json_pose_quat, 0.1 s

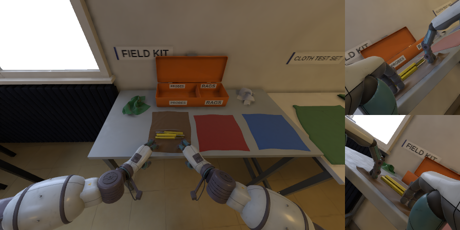R 517 -62 820, 48 23 -85, 76 37 53, 71, tips 21 13 153, 30 104 154, 5 104 155. L 517 110 818, 48 -22 -85, -77 36 -53, 70, tips 21 -13 153, 29 -104 155, 6 -104 155. Base. Head 0 45. Camera 196 0 1447, 71 0 -71, 0 -100 0
{"right": {"position": [0.517, -0.062, 0.820], "rotation": [0.147, 0.512, 0.814, 0.233], "gripper": 0.071, "thumb": [0.021, 0.013, 0.153], "index": [0.030, 0.104, 0.154], "middle": [0.005, 0.104, 0.155]}, "left": {"position": [0.517, 0.110, 0.818], "rotation": [0.146, -0.518, 0.810, -0.232], "gripper": 0.070, "thumb": [0.021, -0.013, 0.153], "index": [0.029, -0.104, 0.155], "middle": [0.006, -0.104, 0.155]}, "base": [0.000, 0.000, 0.000], "head": [0.001, 0.786]}

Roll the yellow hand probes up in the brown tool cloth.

{"right": {"position": [0.517, -0.062, 0.819], "thumb": [0.021, 0.012, 0.153]}, "left": {"position": [0.517, 0.110, 0.816], "gripper": 0.071}}
